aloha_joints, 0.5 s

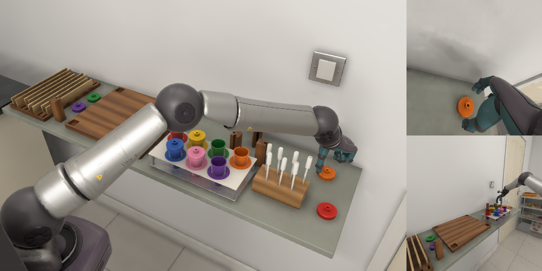R joints 48 66 -22 43 40 40 -32, 523 -603 47, 0 0 -100, 74 -67 0, 68, tips 15 5 125, 24 88 125, 7 89 125, -10 40 66, -21 39 60. Torso joints 695. Base. Camera -289 -422 762, 76 18 -63, 23 -97 -1
[0.832, 1.151, -0.384, 0.750, 0.704, 0.704, -0.555, 0.71, 0.015, 0.005, 0.125, 0.024, 0.088, 0.125, 0.007, 0.089, 0.125, -0.010, 0.040, 0.066, -0.021, 0.039, 0.060, 0.695, 0.000, 0.000, 0.000]

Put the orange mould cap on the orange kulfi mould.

[0.834, 1.159, -0.377, 0.756, 0.707, 0.684, -0.564, 0.71, 0.015, 0.005, 0.125, 0.024, 0.089, 0.125, 0.007, 0.089, 0.125, -0.010, 0.041, 0.066, -0.021, 0.039, 0.060, 0.696, 0.000, 0.000, 0.000]
